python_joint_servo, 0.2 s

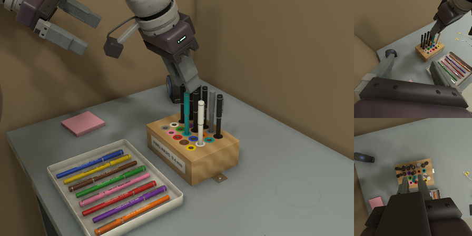R joints -28 33 28 103 69 -12 -42, 462 -21 1024, 40 0 -91, -1 -100 0, 26. L joints 30 -17 84 110 117 55 -13, 360 174 1085, 71 -43 -56, -63 -74 -22, 94. Torso joints 873. Camera 95 -524 1304, 49 72 -50, 82 -57 -2
right.servo_j([-0.494, 0.571, 0.485, 1.790, 1.208, -0.209, -0.734])
right.gripper.move(0.026)
left.servo_j([0.521, -0.293, 1.458, 1.925, 2.043, 0.954, -0.220])
left.gripper.move(0.094)
torso.move(0.873)

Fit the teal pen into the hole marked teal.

right.servo_j([-0.497, 0.577, 0.565, 1.720, 1.143, -0.215, -0.666])
